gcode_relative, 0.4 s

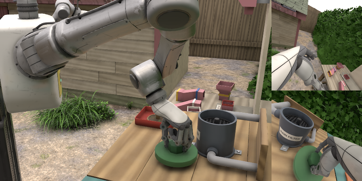R 444 -325 57, 0 0 -100, 60 -80 0, 25, tips 14 20 134, 23 76 136, 7 47 76, -11 44 67. L 403 540 289, 63 -53 -57, -60 -80 8, 104, tips 9 10 133, 25 -112 135, 7 -113 135, -11 -113 131. Base. Camera 95 -1065 535, 27 90 -35, 96 -29 -1

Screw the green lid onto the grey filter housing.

T1 G91 G1 X0.7 Y0.8 Z94.3 A-0.2 B-0.1 C15.1 S10.7
T1 M100 (thumb) 2.1 0.5 -0.8
T1 M100 (middle) 0.0 0.0 -3.8
T1 M100 (ring) 0.0 1.0 -2.8
T2 G91 G1 X-0.4 Y0.3 Z0.0
